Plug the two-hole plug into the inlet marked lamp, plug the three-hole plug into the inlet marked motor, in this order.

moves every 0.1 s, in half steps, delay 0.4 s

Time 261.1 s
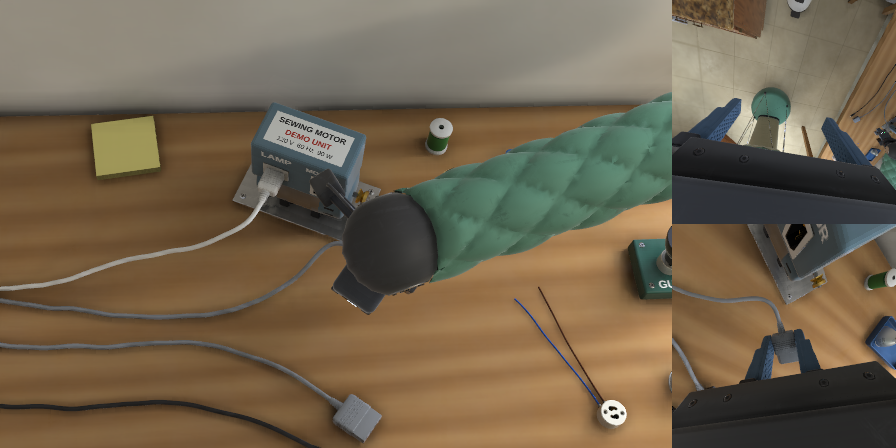C562 R525722354504592539551465579029e644647365 L476599172500600500493500600110e503599061

R474478493545456492500
R474480496544456497500
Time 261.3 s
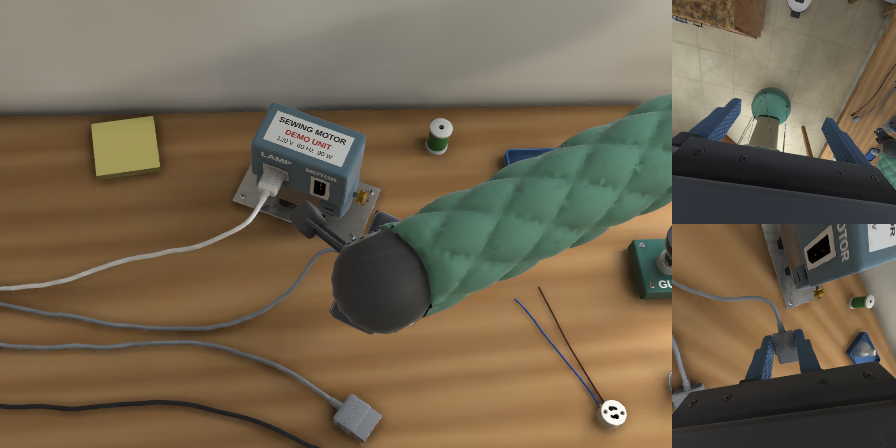C562 R523720353503585552535450579029e638644367 L476599172500600500493500600110e503599061

R472482497545456500500
R469484500546456502500
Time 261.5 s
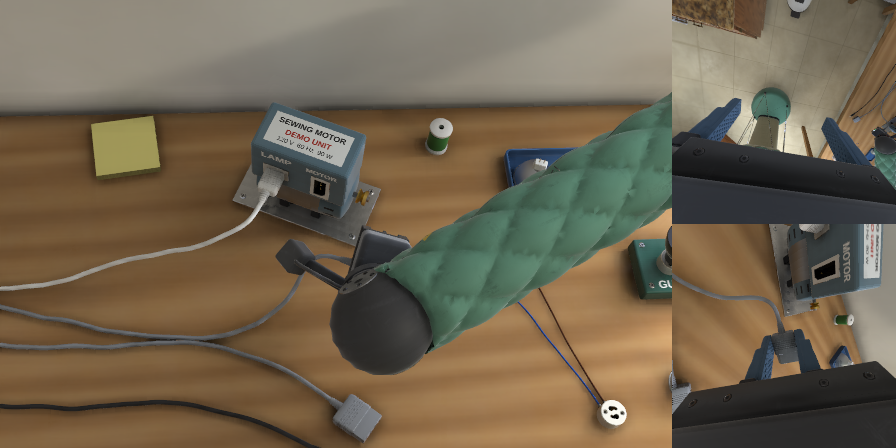C562 R520718352498576565520437575029e633641368 L476599171500600500493500600110e503599061

R467484501543456506500e481496500
R466486502543454510500e491498499
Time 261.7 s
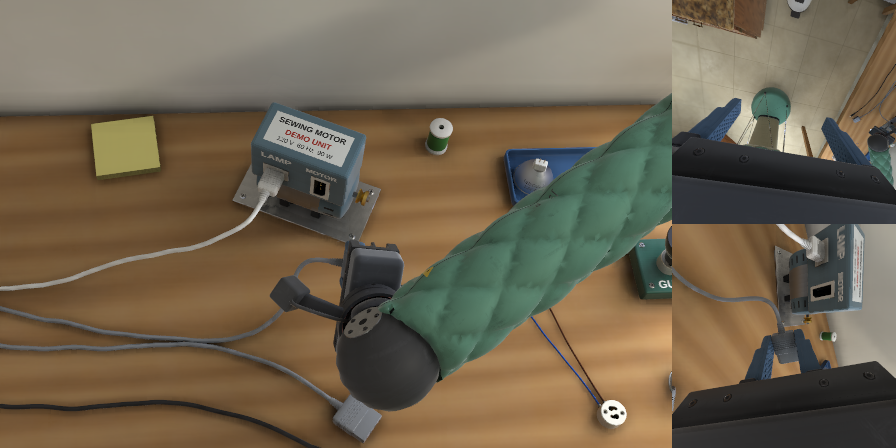C562 R517716352489565575507425566029e629639368 L476599171500600500493500600110e503599061

R467486503543454515500e498498499
R467490503542454516500
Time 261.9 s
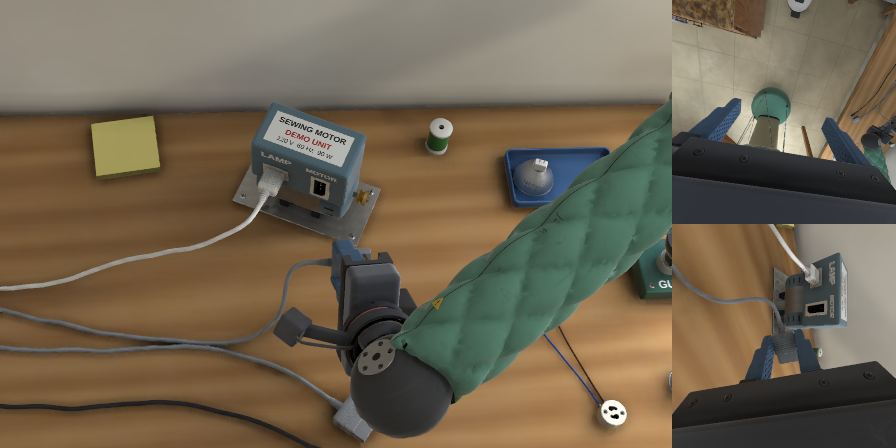C562 R514714352477553582497416554029e627637369 L476599171500600500493500600110e503599061

R467490503538458519500
R472492504533462518500e480488502
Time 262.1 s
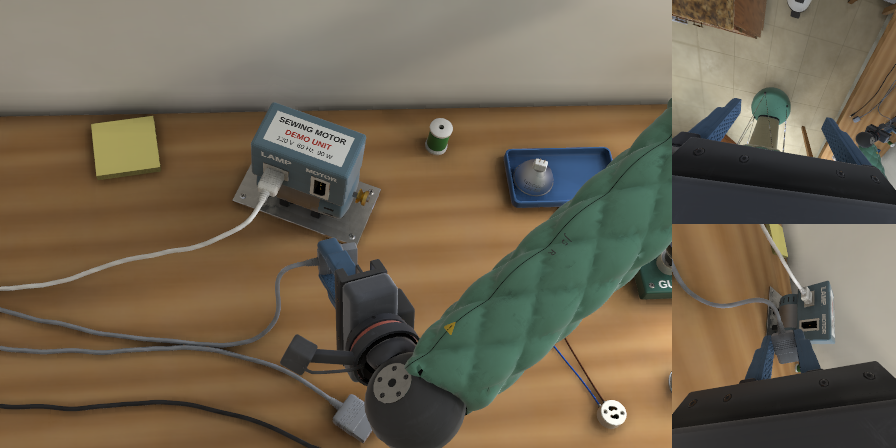C562 R511713352463539584491408539029e625636369 L476599171500600500493500600110e503599061

R480494502525470516500e477488502
R490496501514482508500e480490502
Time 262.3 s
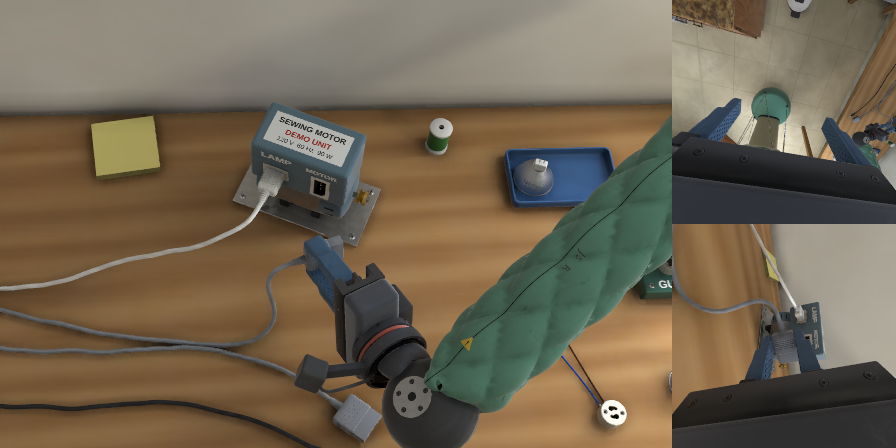C562 R507712352448524582491403523029e626636369 L476599171500600500493500600110e503599061

R498494499505494503500
hold
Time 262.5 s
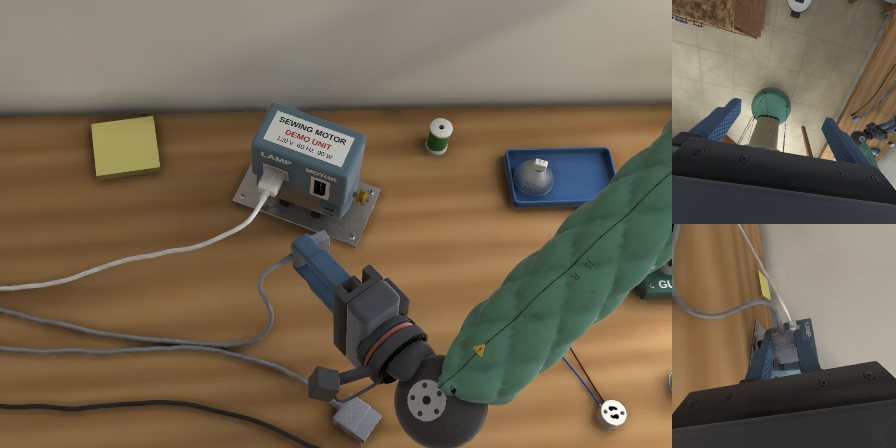C562 R503712353435510576495401509029e626635369 L477599171500600500493500600110e503599061

hold
R502496501500492500500
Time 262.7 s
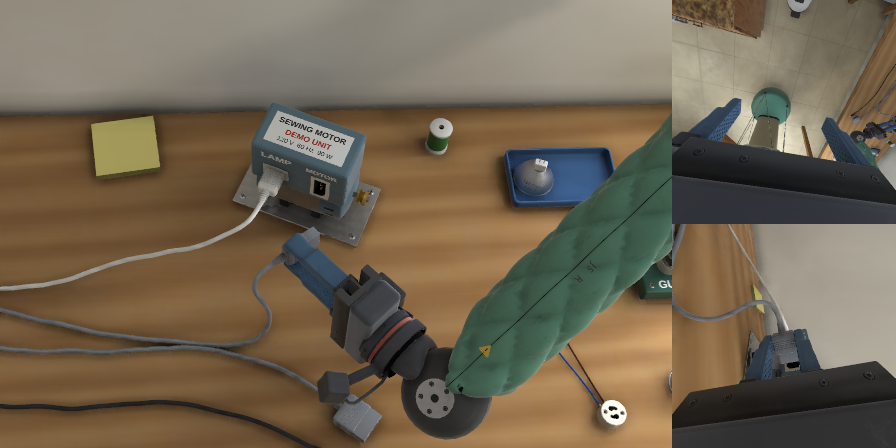C562 R501712353428501569499400501029e625634369 L476599172500600500493500600110e503599061

R502496504500482500500
R505496510500472500500
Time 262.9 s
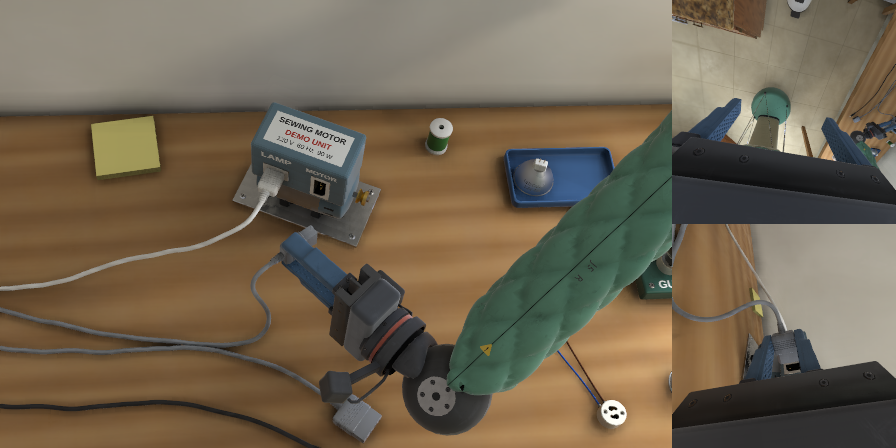C562 R501711353427500568500400500029e625633369 L476599172500600500493500600110e503599061

R506496509499466502500
R508494510499462502500
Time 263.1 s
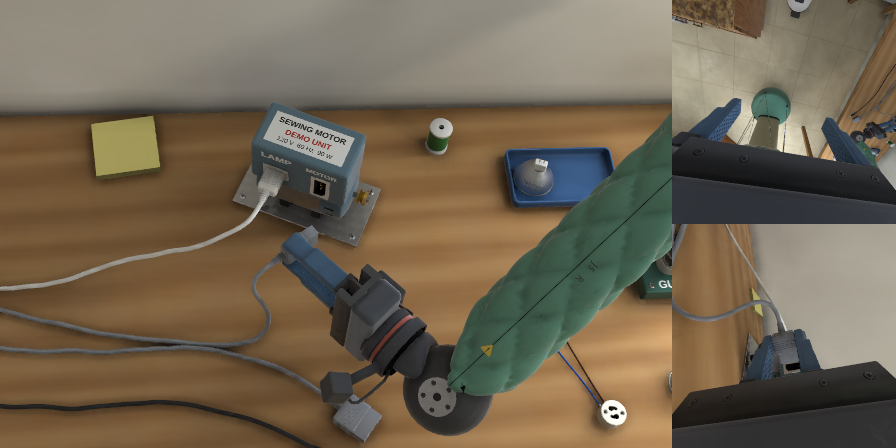C562 R501711353427500568500400500029e625633369 L476599171500600500493500600110e503599061

R508494510500460500500
R507496511501460498500e550486491
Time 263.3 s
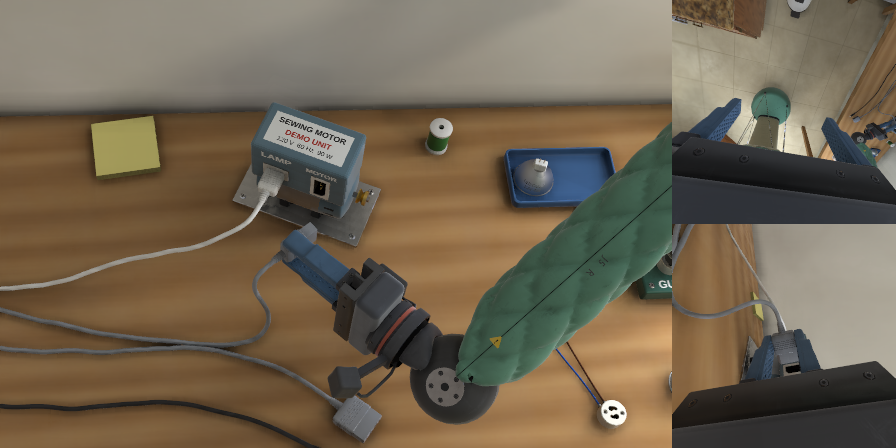C562 R501711354422500562500400500029e628632369 L476599172500600500493500600110e503599061

R507496511500462500500
R509496515500470500500
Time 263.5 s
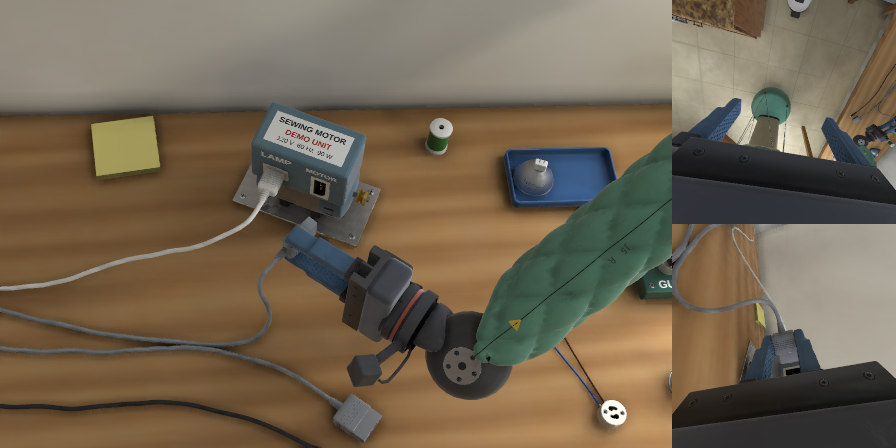C562 R502711355415500553500400500029e634630368 L477599171500600500493500600110e503599061

R512496519500478500500
R513496520500488500500
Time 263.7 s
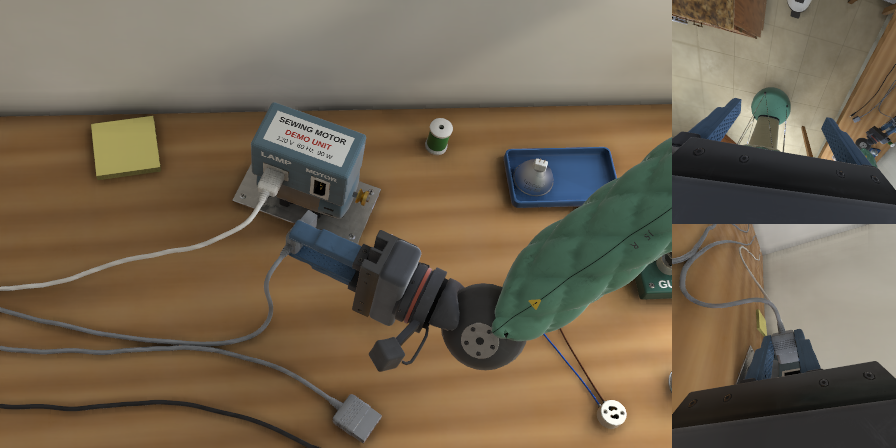C562 R502711356408500540500400500029e640627367 L477599171500600500493500600110e503599061

R512496522
R511496521
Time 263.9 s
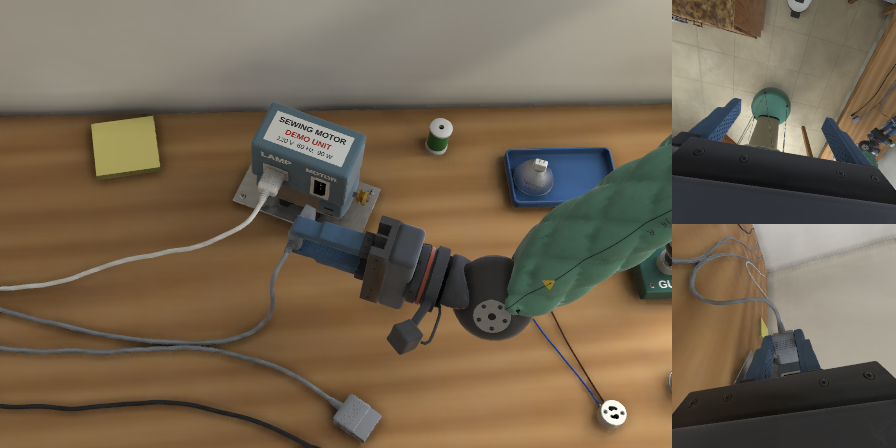C562 R503711358404500528500400500029e645626366 L476599171500600500493500600110e503599061

R508496517
R507496511
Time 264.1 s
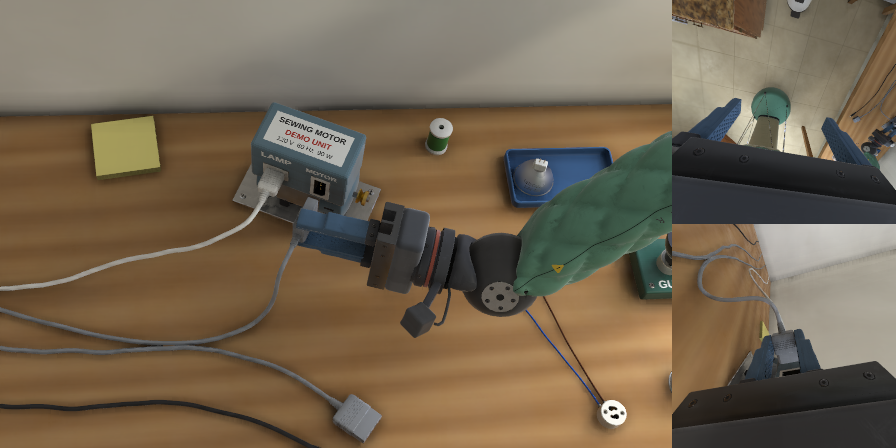C562 R504711360402500521500400500029e648625365 L476599172500600500493500600110e503599061

R506494509
R505494508
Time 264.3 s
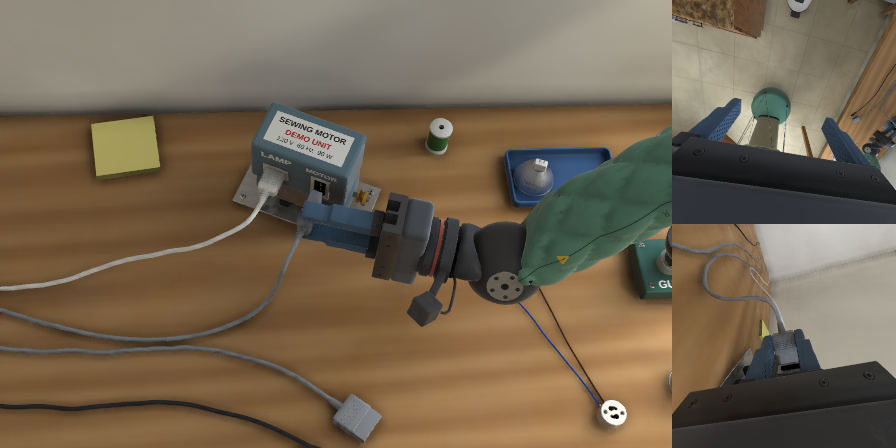C562 R505711362402500520500400500029e650624365 L476599172500600500493500600110e503599061

R504496505
hold
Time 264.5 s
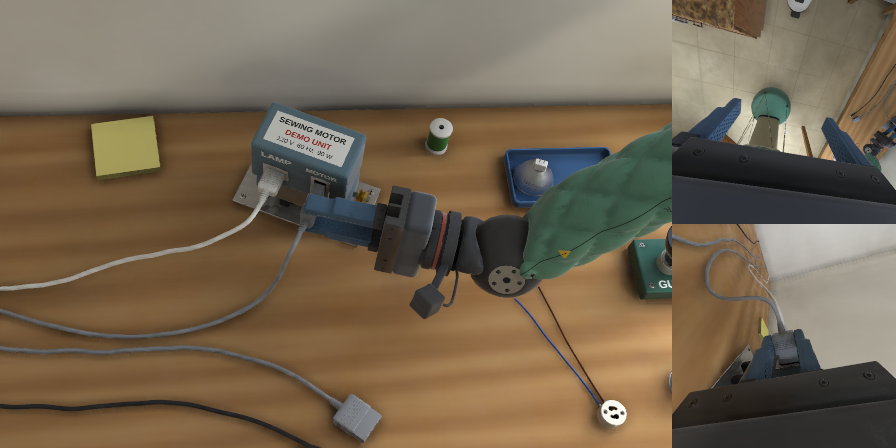C562 R506711364402500521500400500029e651624364 L476599171500600500493500600110e503599061

hold
hold
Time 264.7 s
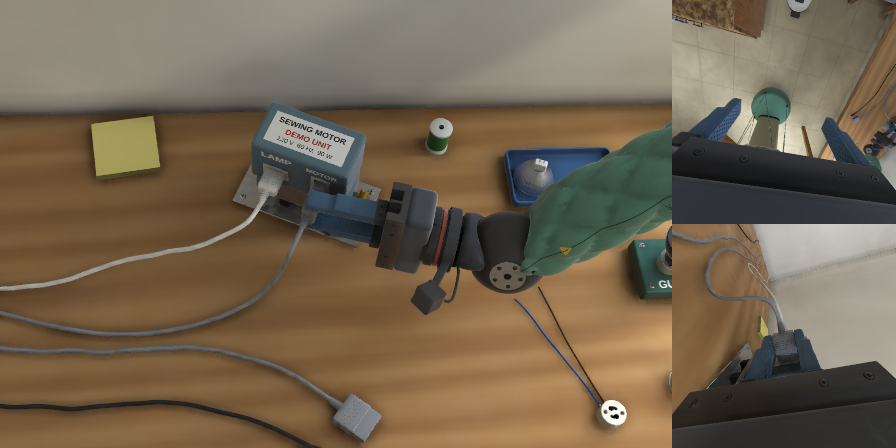C562 R506711365402500521500400500029e651624364 L476599171500600500493500600110e503599061

R504496500
R506496506
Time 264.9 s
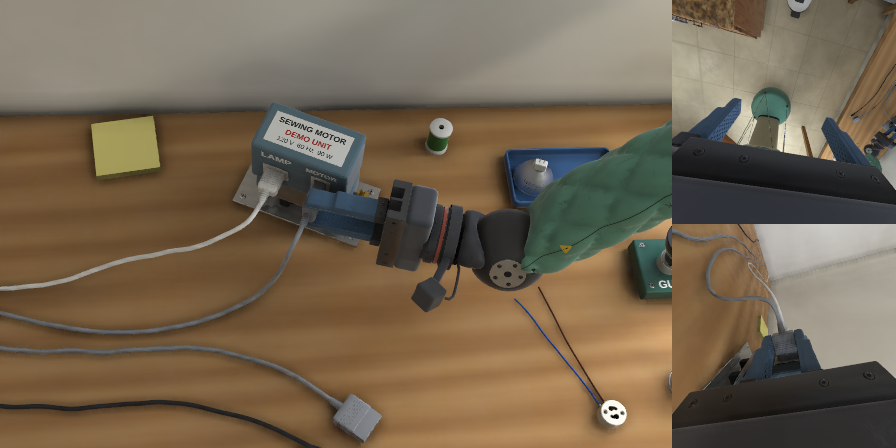C562 R506711366402500520500400500029e651623364 L476599171500600500493500600110e503599061

R506496509
R508496510
R509496512
R508496514
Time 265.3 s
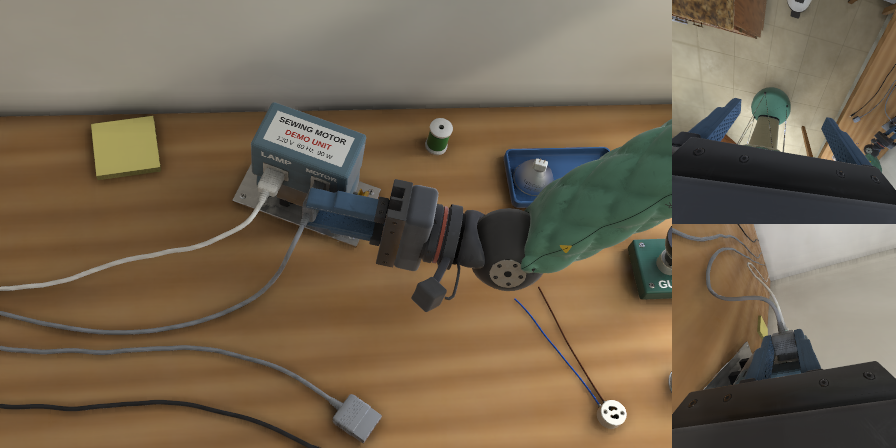C562 R506711366402500520500400500029e651623364 L476599171500600500493500600110e503599061

R509496515
R510496518
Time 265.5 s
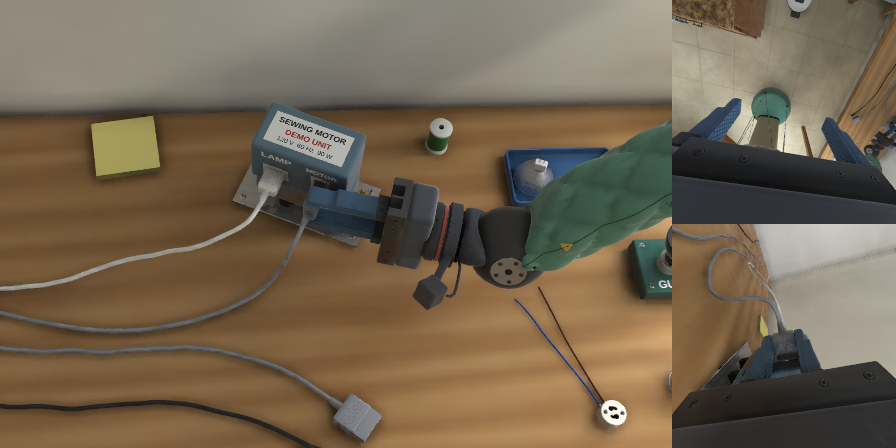C562 R506711366402500520500400500029e651623364 L476599171500600500493500600110e503599061

R511496521 L504498498
R511496521
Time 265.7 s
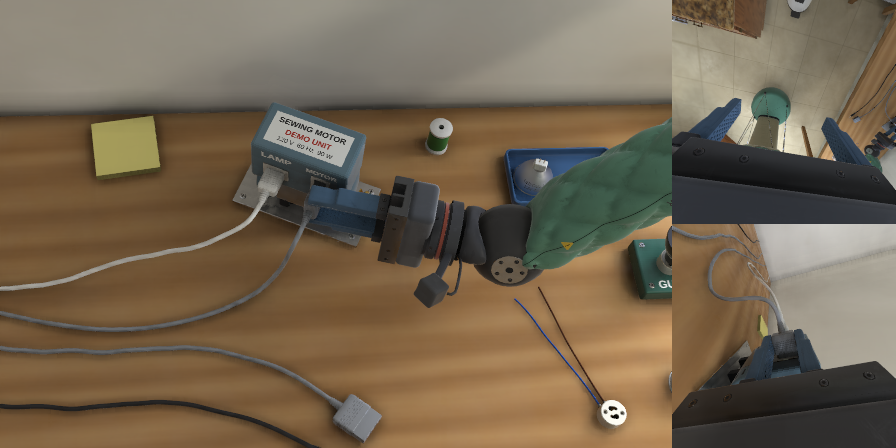C562 R506711367402500519500400500029e651623364 L476599171500600500493500600110e503599061

R503496499500500500500
R503496499500502500500 L504496500
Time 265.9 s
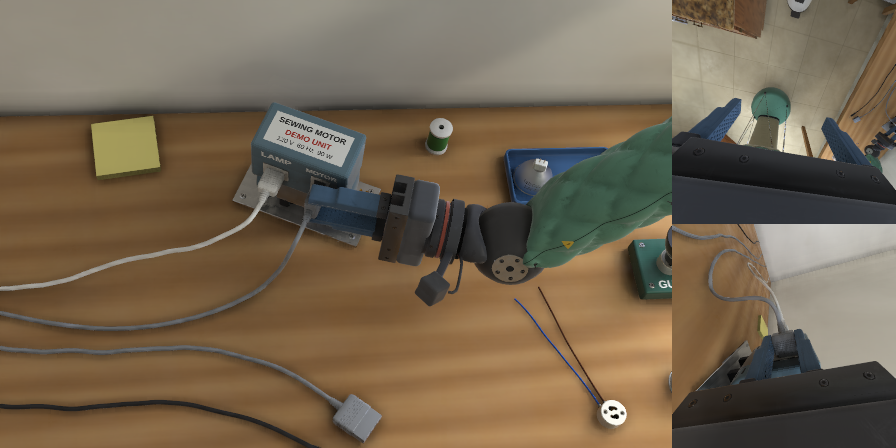C562 R506711367402500519500400501029e652623364 L476599171500600500493500600110e503599061

hold
hold
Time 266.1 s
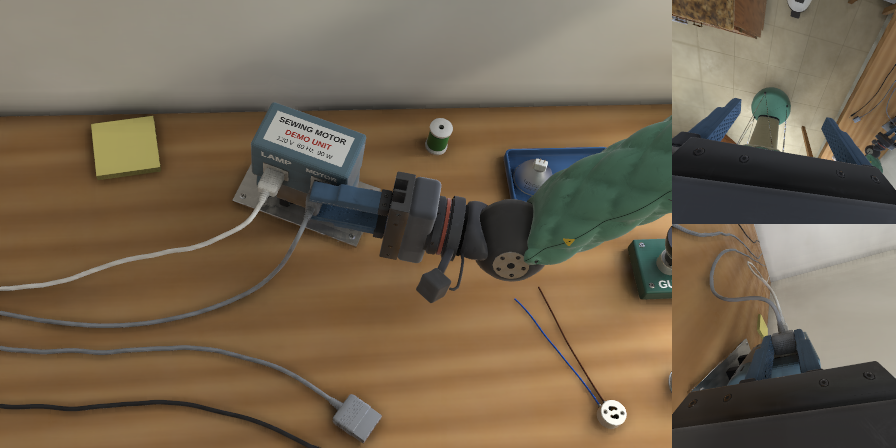C562 R507711368402500519500400500029e652623364 L476599171500600500493500600110e503599061

R506496501 L501498494
hold
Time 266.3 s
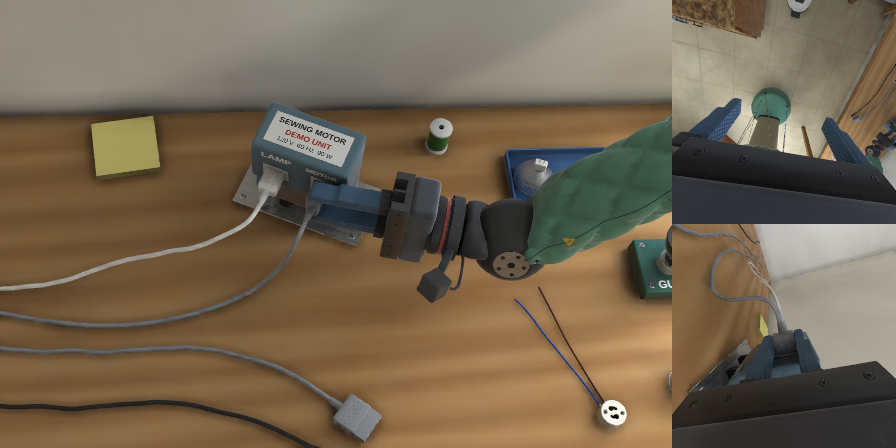C562 R507711368402500519500400500029e652623364 L476599171500600500493500600110e503599061

R504496500500504500500
hold
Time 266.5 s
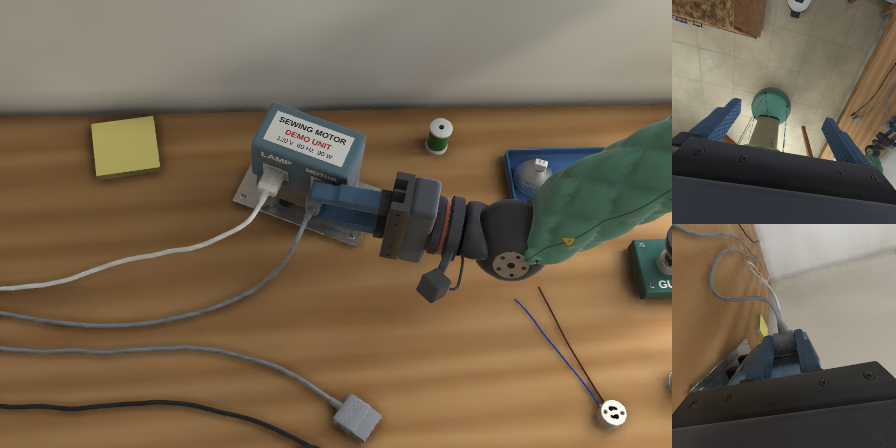C562 R507711368402500519500400500029e652623364 L477599172500600500493500600110e503599062

R502496497
hold
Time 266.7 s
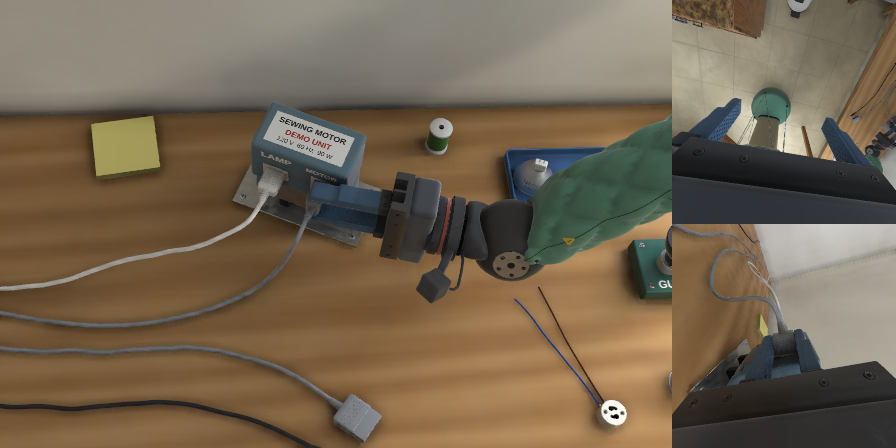C562 R507711368402500519500400500029e652623364 L476599172500600500493500600110e503599061

hold
hold
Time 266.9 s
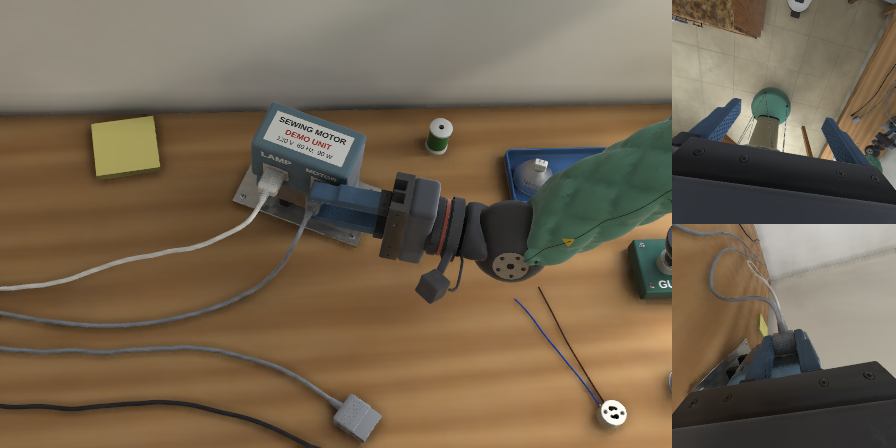C562 R507711368402500520500400500029e652623364 L476599172500600500493500600110e503599061

hold
R503496495
